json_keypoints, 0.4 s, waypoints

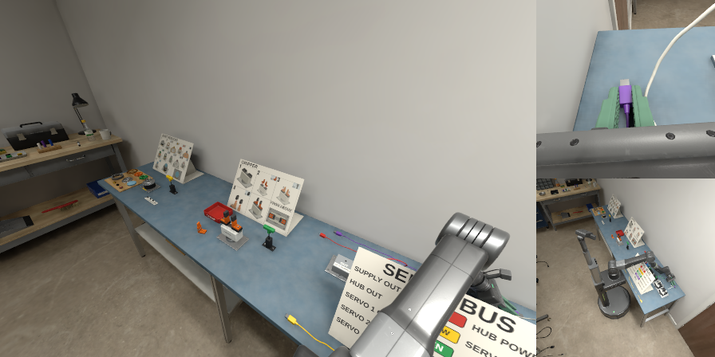R 695 -416 16, 7 -85 -52, -100 -8 0, 15. Base. Camera -93 51 755, 71 50 -50, 58 -82 0
{"arm": {"points": [686.9, -313.8, 77.9, 712.1, -415.0, 15.9, 677.4, -417.7, 16.0]}, "base": [0.0, 0.0, 0.000]}

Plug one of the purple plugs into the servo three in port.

{"arm": {"points": [686.0, -319.3, 113.2, 702.5, -408.9, 34.5, 682.6, -410.3, 34.4]}}
